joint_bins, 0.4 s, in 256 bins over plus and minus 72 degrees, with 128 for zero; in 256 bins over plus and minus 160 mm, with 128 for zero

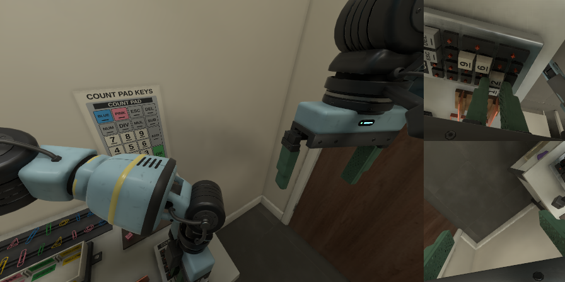R joints 143 44 -70 115 -59 113 -100, 384 -197 305, 0 0 -100, 0 100 0, 110. L joints 134 10 -109 109 -71 88 32, 363 58 44, -17 33 -93, -88 -47 0, 15. Torso joints 345. Base. Camera 225 -8 472, 87 -8 -49, -9 -100 0

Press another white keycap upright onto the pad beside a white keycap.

128 128 128 128 128 128 128 255 128 128 128 128 128 128 128 69 128 128 128 128
